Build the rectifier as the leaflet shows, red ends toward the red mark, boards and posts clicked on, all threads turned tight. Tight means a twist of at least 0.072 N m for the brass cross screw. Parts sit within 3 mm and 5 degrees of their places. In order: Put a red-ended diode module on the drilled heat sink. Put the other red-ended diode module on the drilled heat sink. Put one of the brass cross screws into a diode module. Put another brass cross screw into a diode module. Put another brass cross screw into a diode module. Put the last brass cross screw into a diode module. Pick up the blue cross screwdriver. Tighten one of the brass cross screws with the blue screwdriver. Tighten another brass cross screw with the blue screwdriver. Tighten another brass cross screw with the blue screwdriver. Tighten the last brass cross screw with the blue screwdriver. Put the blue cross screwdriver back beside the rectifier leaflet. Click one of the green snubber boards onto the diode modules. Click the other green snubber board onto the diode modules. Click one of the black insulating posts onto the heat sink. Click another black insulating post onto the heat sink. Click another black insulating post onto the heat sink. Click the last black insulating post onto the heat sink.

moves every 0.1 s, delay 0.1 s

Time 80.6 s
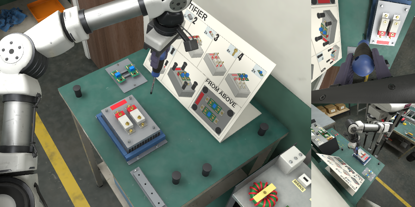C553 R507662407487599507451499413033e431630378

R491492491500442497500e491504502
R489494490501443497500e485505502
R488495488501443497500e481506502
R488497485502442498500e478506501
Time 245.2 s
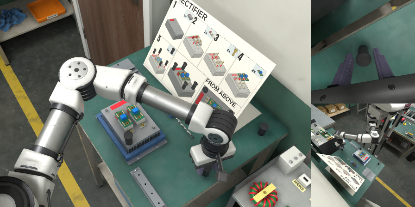C553 R542719354500600501406500466030e458655384

hold
hold
R500500500500500500492
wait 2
R500492500
R499483501
R496471503500499500500
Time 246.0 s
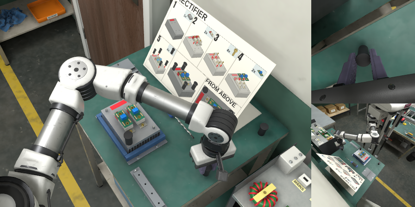C553 R542716354500600501406500466025e457653383

R492464507500498500500
R483462514500496500500
R473464522500495500500
R464471529499493500500
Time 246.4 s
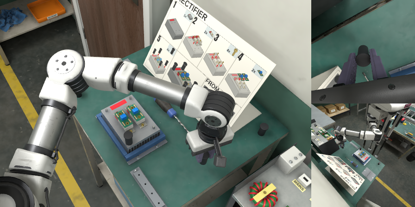C553 R537704357500600501407501463025e453648383

R459478533499492500500
R456487535500491501500
R455493536500492501500
R457499535500492501500
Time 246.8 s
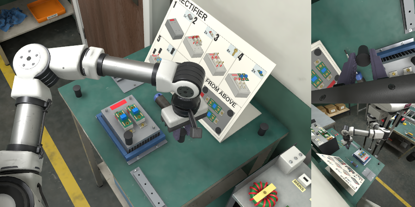C553 R521696371500600501412500453025e434644384

R460503532500492500500
R467507526500493500500
R475510520500495500500
R486512511
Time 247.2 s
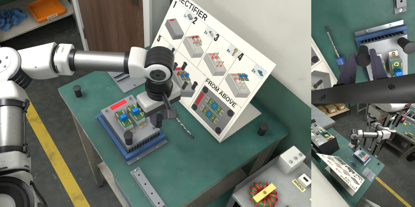C553 R506697383500600500417500444025e417646383

R494513505
R499509501
hold
hold
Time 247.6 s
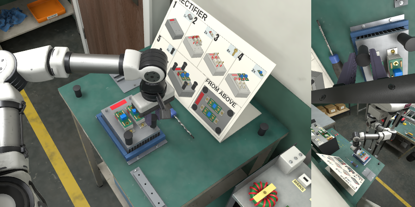C553 R503701385500600500418500443025e413648383

hold
R501501499501500500500
R501502499502500500500
R501503498
R501502499
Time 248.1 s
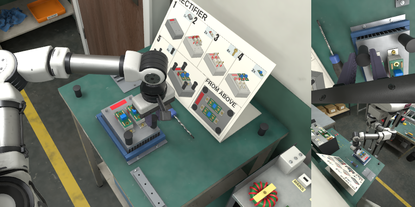C553 R503702384500600502418501443025e413648383

R501502499
R500503500
R500505500
R500506500
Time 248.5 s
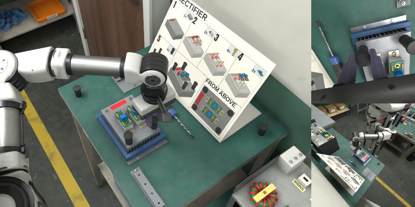C553 R504703384500600502418501443025e413648383

R500506500
R500506500
R500505500
R500500500
